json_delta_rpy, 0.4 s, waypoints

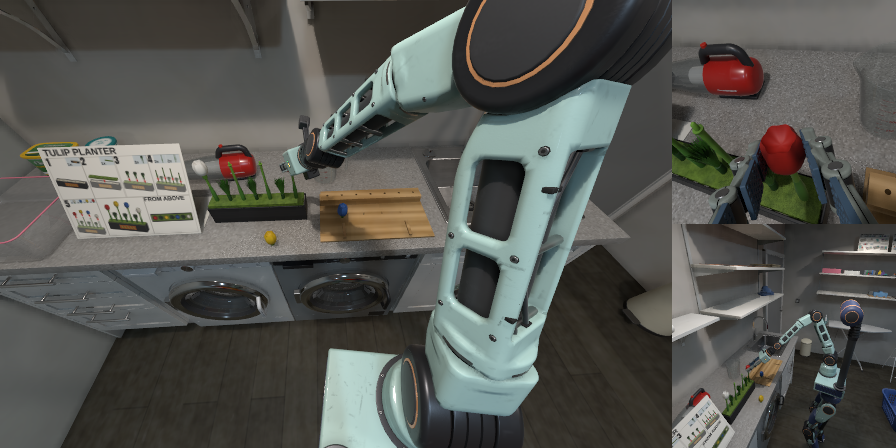R 579 331 223, 63 48 -61, 61 -80 0, 35. Base. Camera -3 142 651, 64 6 -77, 9 -100 0

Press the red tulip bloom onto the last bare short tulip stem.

{"arm": {"position": {"x": -1.6, "y": -1.4, "z": -8.9}, "rotation": {"roll": 0.0, "pitch": 0.2, "yaw": 0.0}, "grip": 0.19}, "base": {"forward": 0.3, "left": 0.3, "turn_left": 0.0}}
